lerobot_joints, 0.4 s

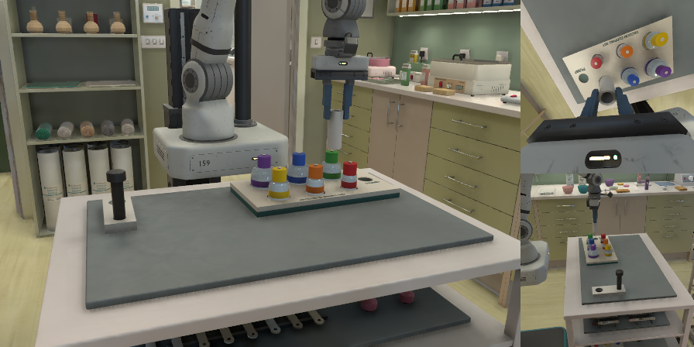R joints -25 12 117 0 52 39, 450 180 188, -1 -1 -100, -23 -97 1, 30. Torso joints 520. Base. Camera 1320 -330 351, -89 35 -29, 36 93 1
{"j1.pos": -25.0, "j2.pos": 12.0, "j3.pos": 116.8, "j4.pos": -0.4, "j5.pos": 51.9, "j6.pos": 38.5, "grip.pos": 27, "t1.pos": 519.9, "forward.pos": 0.0, "left.pos": 0.0, "turn_left.pos": 0.0}

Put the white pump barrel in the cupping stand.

{"j1.pos": -32.6, "j2.pos": 20.8, "j3.pos": 112.2, "j4.pos": 0.2, "j5.pos": 47.4, "j6.pos": 45.8, "grip.pos": 24, "t1.pos": 519.9, "forward.pos": 0.0, "left.pos": 0.0, "turn_left.pos": 0.0}
